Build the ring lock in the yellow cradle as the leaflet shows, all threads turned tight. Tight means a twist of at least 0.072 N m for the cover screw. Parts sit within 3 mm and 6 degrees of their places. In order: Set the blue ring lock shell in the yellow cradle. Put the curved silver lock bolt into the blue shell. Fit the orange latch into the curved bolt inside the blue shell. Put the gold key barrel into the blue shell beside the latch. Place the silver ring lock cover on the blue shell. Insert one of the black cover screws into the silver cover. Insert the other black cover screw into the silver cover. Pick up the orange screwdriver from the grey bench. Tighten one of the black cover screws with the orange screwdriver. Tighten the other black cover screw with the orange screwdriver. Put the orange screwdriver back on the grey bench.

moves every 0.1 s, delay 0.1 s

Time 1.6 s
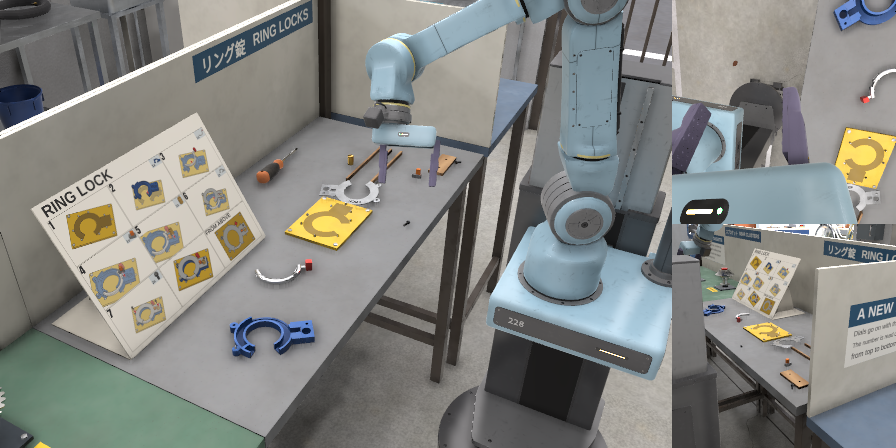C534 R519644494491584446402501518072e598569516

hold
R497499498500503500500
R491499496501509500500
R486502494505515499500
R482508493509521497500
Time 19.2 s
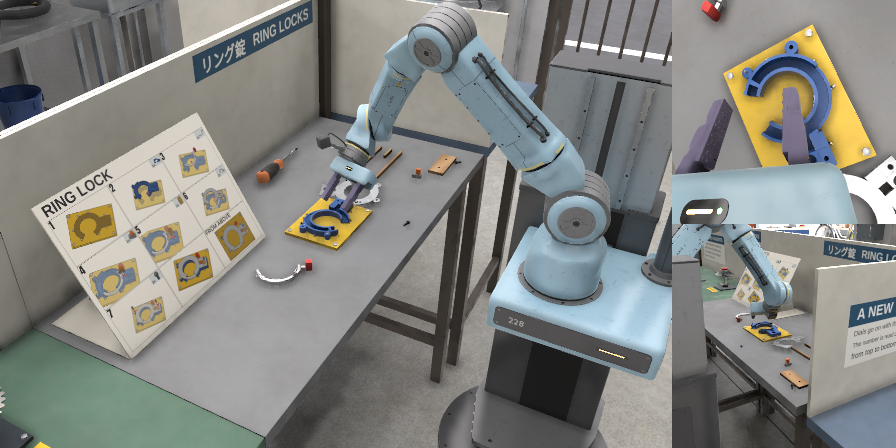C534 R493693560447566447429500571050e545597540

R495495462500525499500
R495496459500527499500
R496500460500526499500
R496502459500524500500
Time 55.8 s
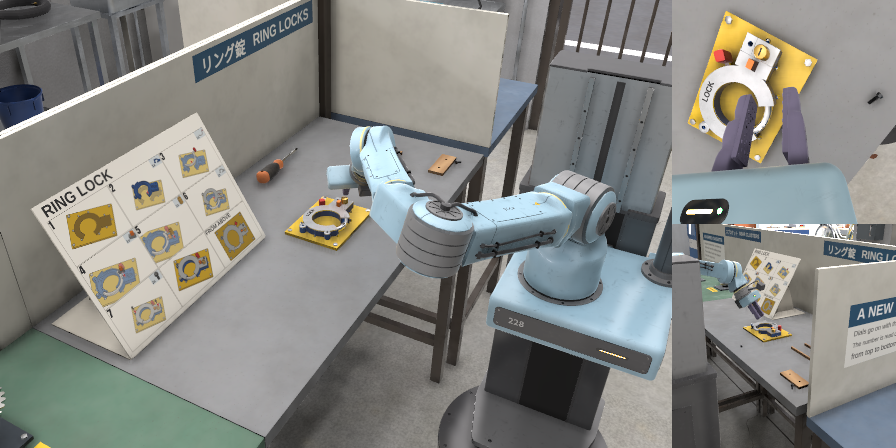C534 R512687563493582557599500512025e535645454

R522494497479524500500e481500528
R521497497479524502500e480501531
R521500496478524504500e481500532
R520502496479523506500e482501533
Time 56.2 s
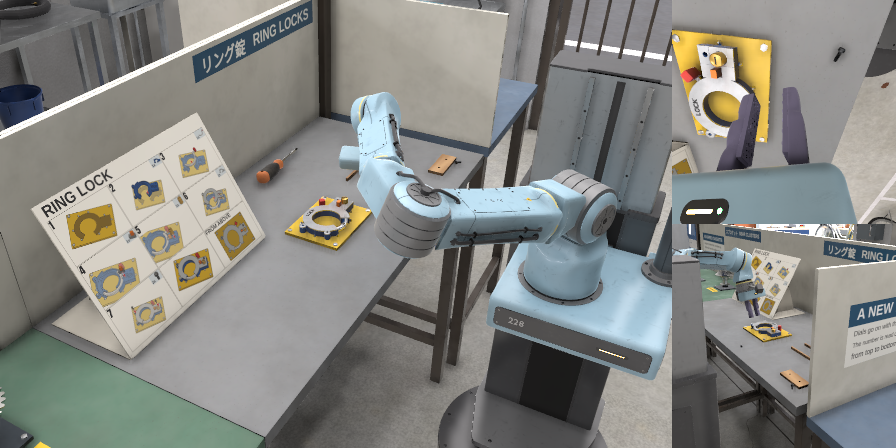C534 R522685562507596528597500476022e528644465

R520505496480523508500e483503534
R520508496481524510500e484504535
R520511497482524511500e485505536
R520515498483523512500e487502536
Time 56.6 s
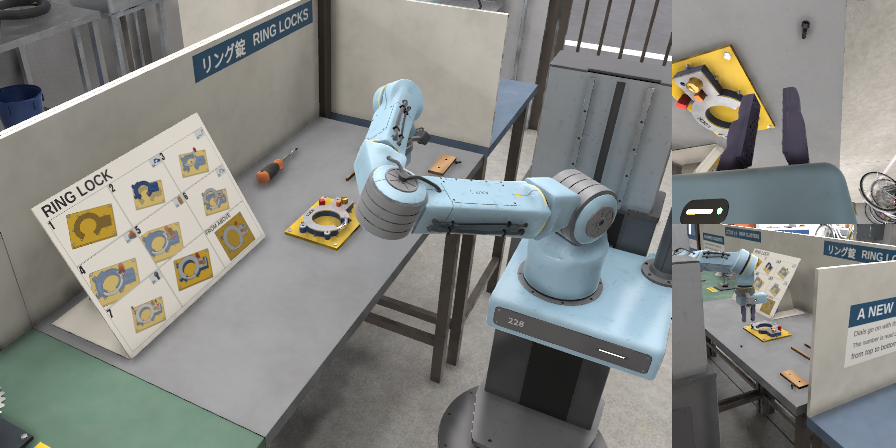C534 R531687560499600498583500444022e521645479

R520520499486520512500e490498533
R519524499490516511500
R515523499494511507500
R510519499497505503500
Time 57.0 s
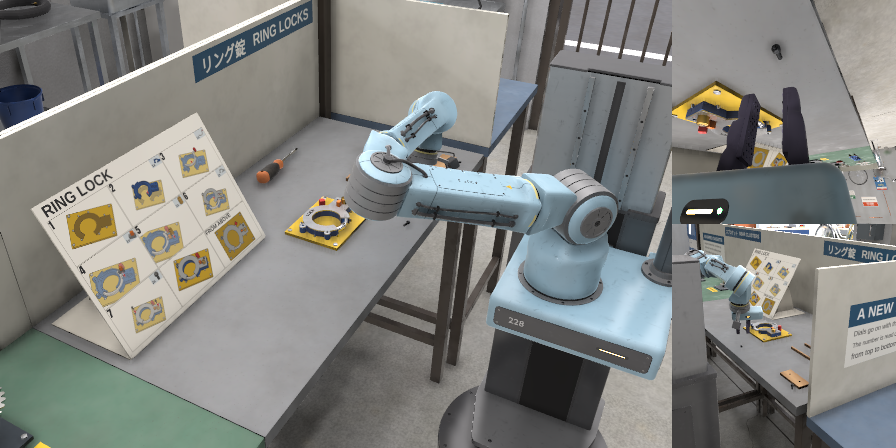C534 R540696559479596483565500424022e516645493

R506512500499502501500
R503506500
R501502500500500500500
hold
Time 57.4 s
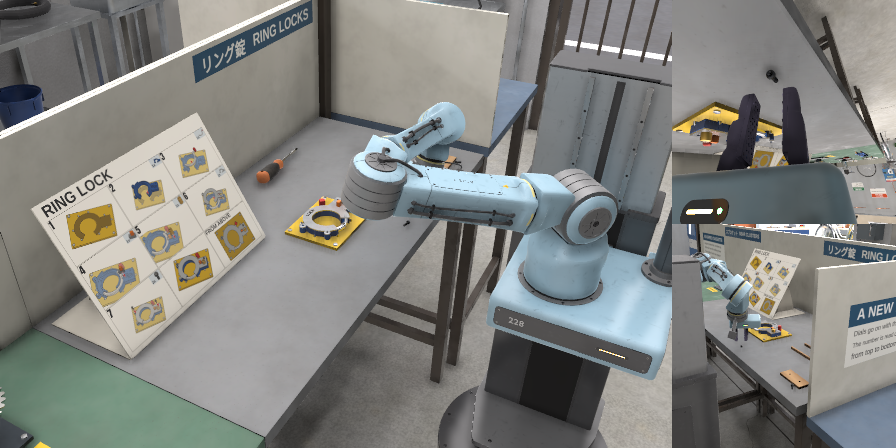C534 R542701559477596482562500422022e515647497

hold
R498506500500496500500
R496513500500492500500
R496516501500492500500
R497515501500495500500
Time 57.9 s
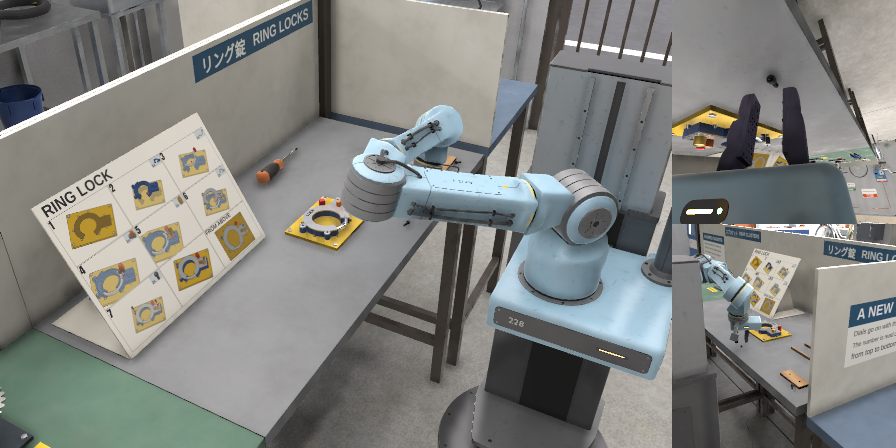C534 R541704559478596480567500425022e514649498

R498512501500497500500
R498509501
R500505501
R500505500
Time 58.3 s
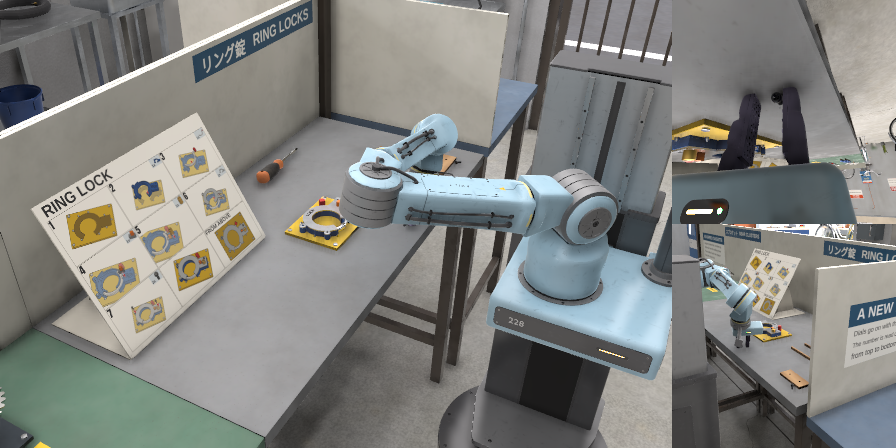C534 R540708560479596479571500429021e513653498

hold
hold
R500503500
R499501501
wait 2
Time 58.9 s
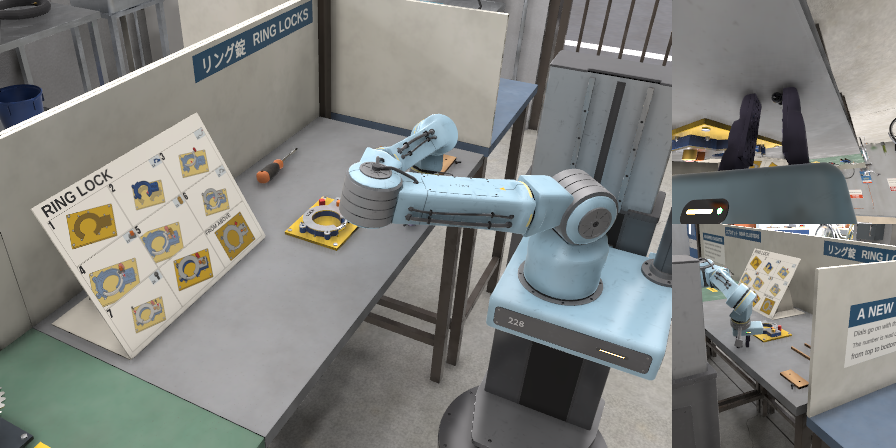C534 R540708560479596479571500429021e513653499

hold
R500501500500501500479
hold
hold
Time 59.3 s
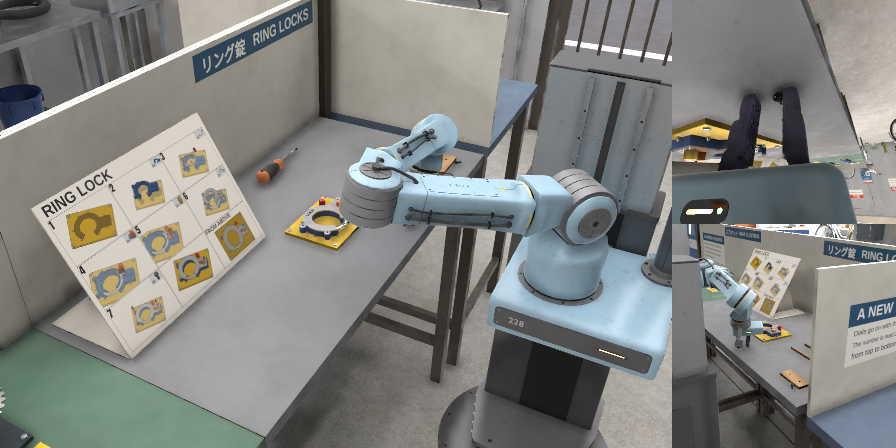C534 R540708560479596480570501429021e513653499

hold
hold
R500501500
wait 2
R500493500
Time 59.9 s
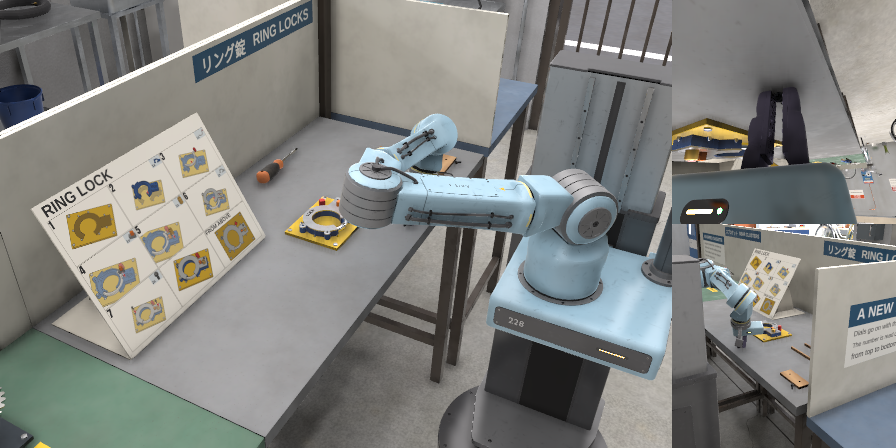C534 R540708560479596480570500429008e513653499

R499485500500499499500
R496479499503493497500
R491479498506487495500
R487482498509481494500
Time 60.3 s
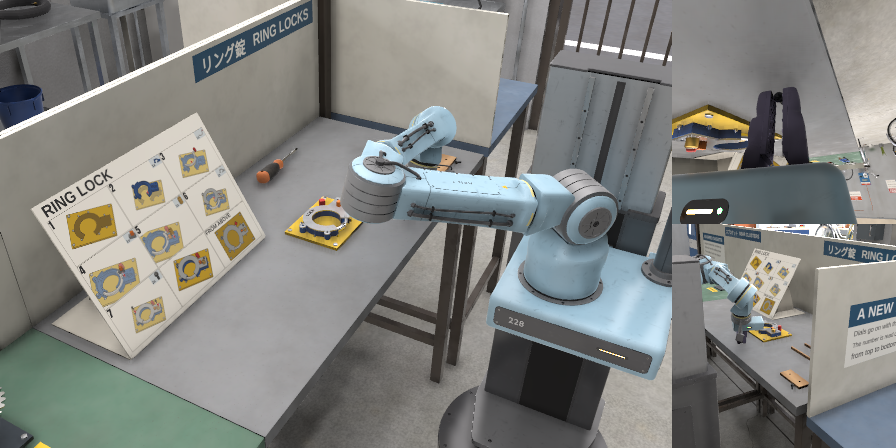C534 R539703560482596480573500432008e514649496

R486487499511477493500
R486490499512474493500
R486492499513474494500
R485494500514475495500
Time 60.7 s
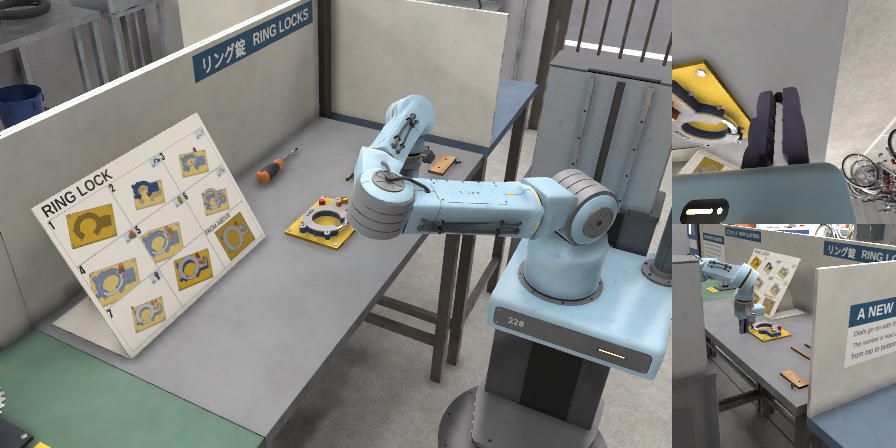C534 R534697559494599490589500455008e517650484

R485496500515475497500
R485496500515474499500
R484496500515474500500
R483497500515475502500
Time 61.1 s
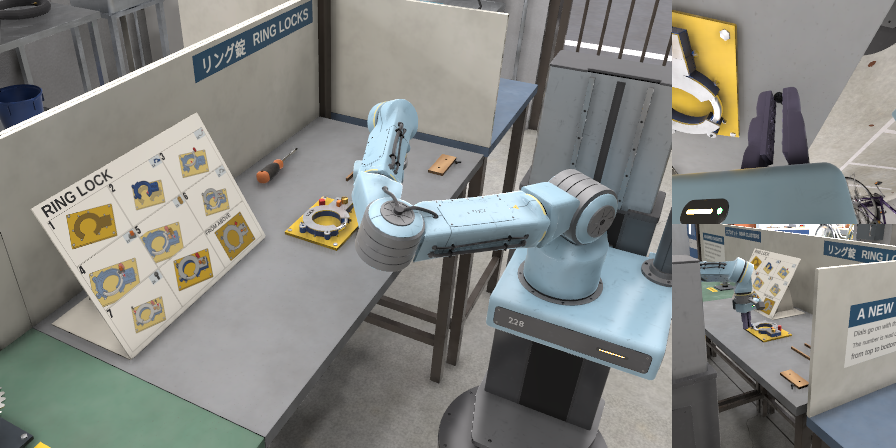C534 R527694559501599511600500492008e521658472

R482498500515474503500
R482498500514474504500
R481498499514475506500
R481498499513475508500
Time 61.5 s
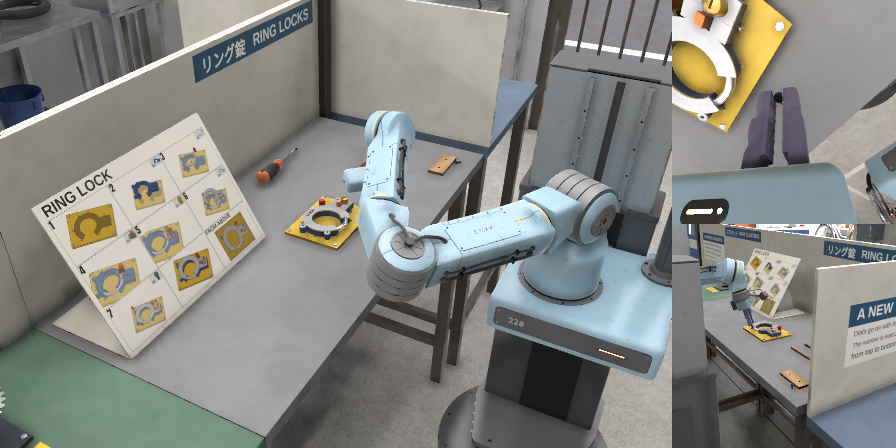C534 R520693559490594532595500531008e525666464

R481498498513474508500
R480499498512474509500
R479499496511475511500
R479500496509475512500
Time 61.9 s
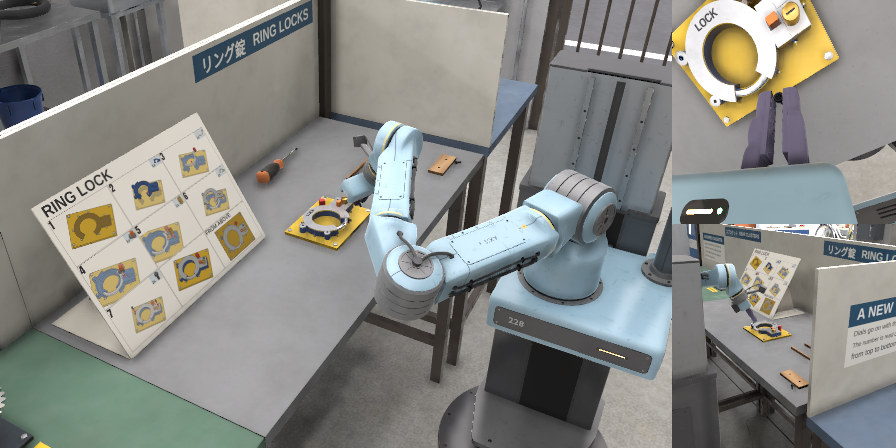C534 R510692558462583541573499568008e528670459

R478500495508474513500
R477501495507474514500
R477501494506474514500
R477502493505474514500e487501520
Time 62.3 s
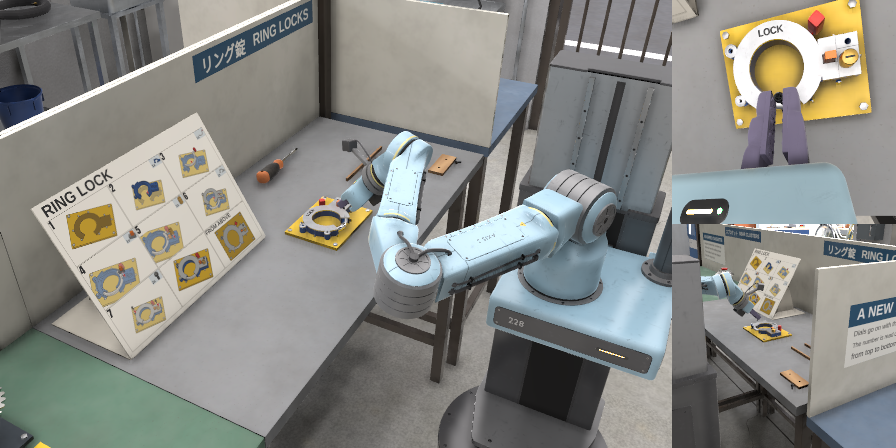C534 R501692556434569531542500591008e527669460

R477503493503476514500
R478505493502480512500
R481505494501484510500
R485506495500489506500
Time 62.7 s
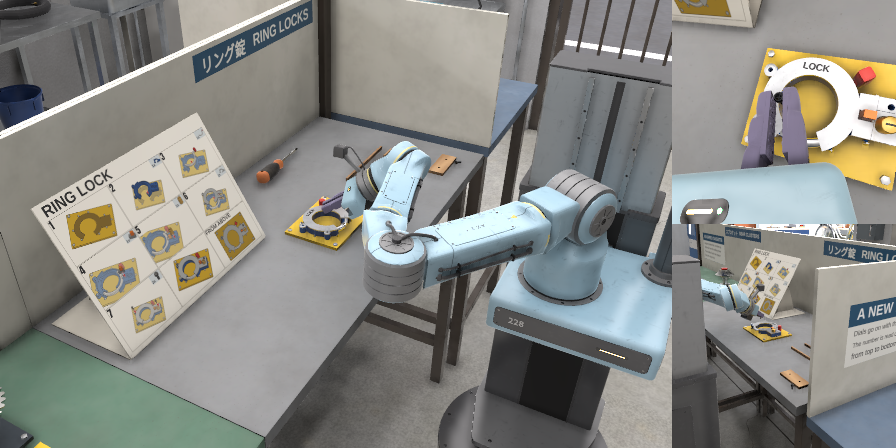C534 R491693553415553508509499600008e522668469

R489506497499494503500
R493504498500497502500
hold
R499501500500499500500
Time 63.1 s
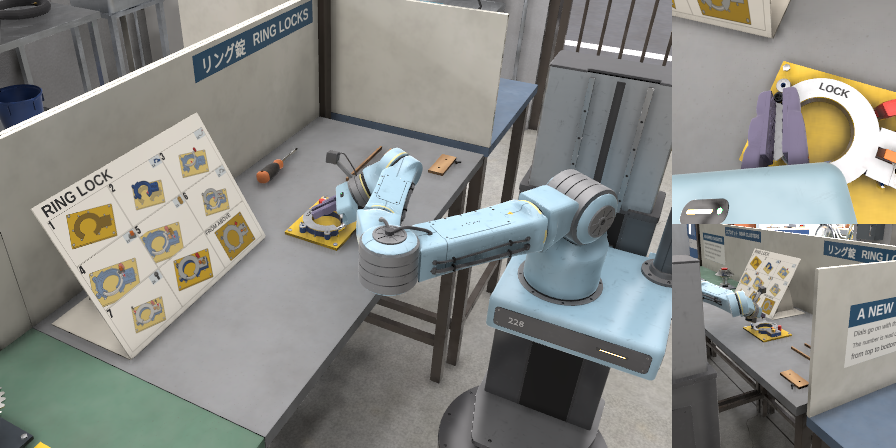C534 R486695551412547498498500600008e520668472

hold
R499501500
hold
hold
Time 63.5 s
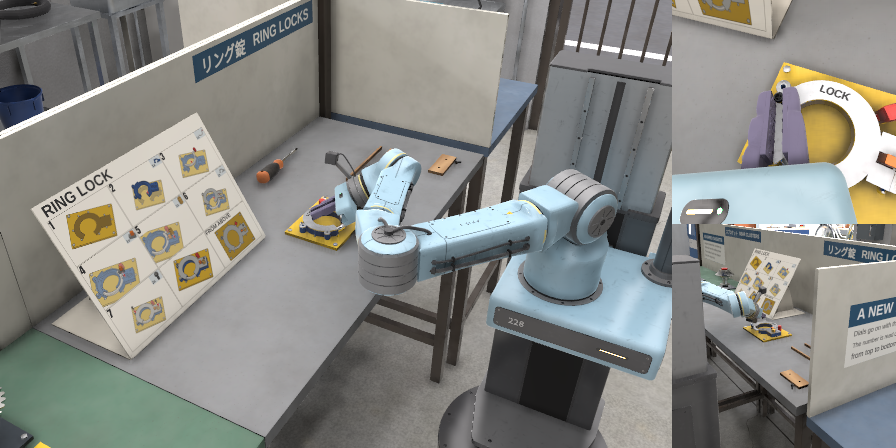C534 R485696551412547497497500600008e520669472

hold
R493501500e500506499
R487502500
R487505499
R491505499500499500500
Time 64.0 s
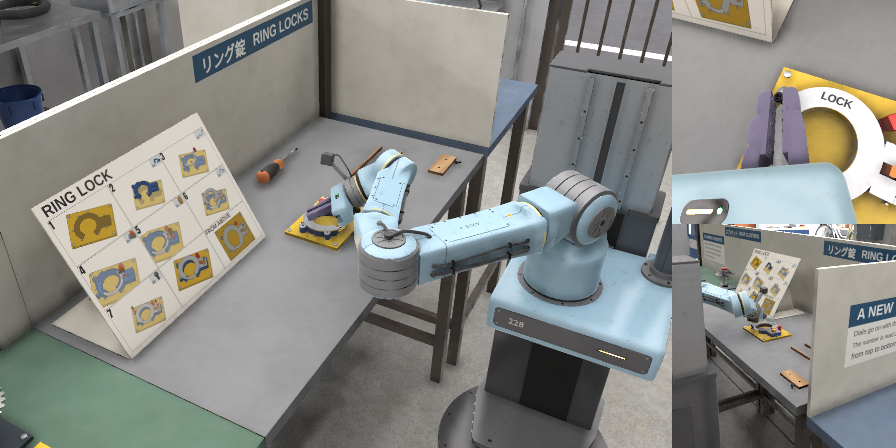C534 R482696551412547497497499600008e520671472

R495505500
R498504501
R500503500
R500503500
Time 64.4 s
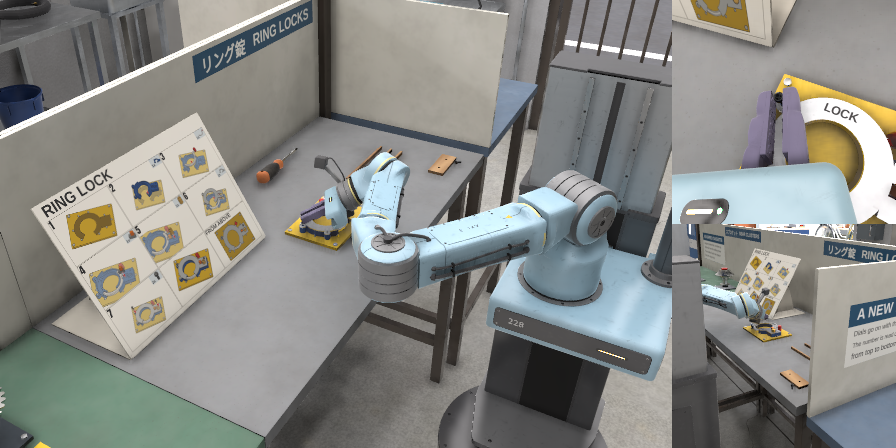C534 R480698551412547496496500600008e520672472

R500503500e501508498
R500503500e500507499
R500504500
R501503500
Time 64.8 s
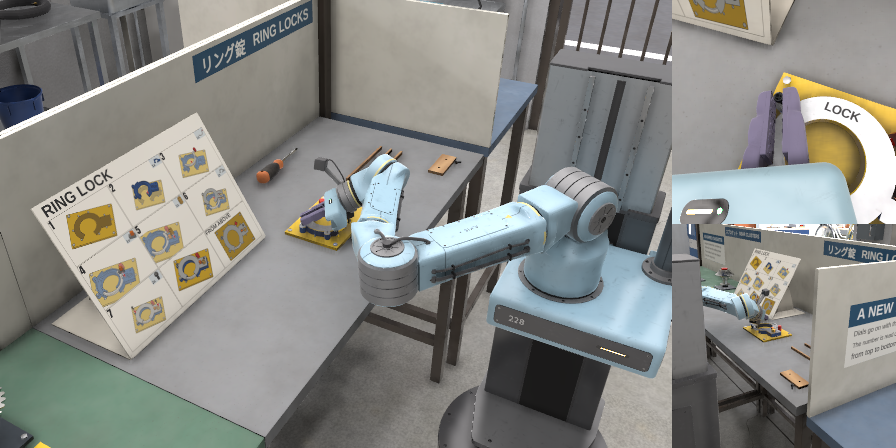C534 R480700551412547497496499600008e520674472

R500500500
hold
hold
hold
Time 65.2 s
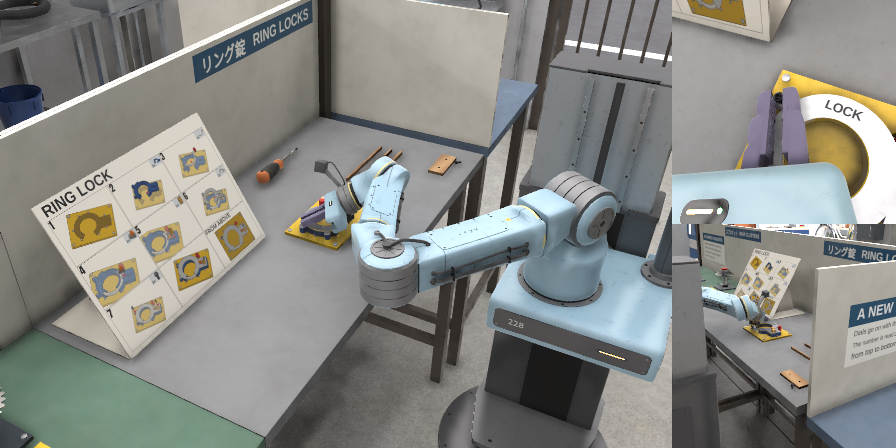C534 R480701551412547496496499600008e520675472

R500500500500500500510
R500500500500500500505
hold
hold
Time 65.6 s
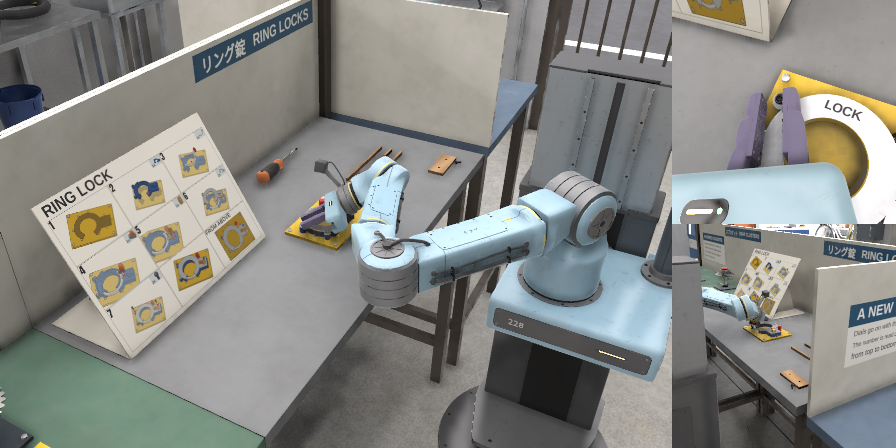C534 R480701551412547496496499600013e520675472

hold
R500499502
R500495502
R501488502
R508483507500501498500
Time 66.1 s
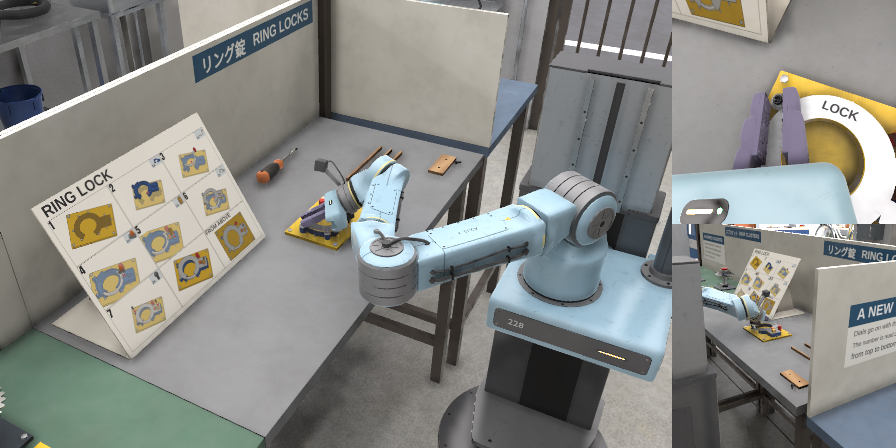C534 R480700552412547497496499600013e520674473

R519482517500503494500
R531485527500506490500e492472521
R542489535500508486500e491469530
R548493540500510483500e492466535
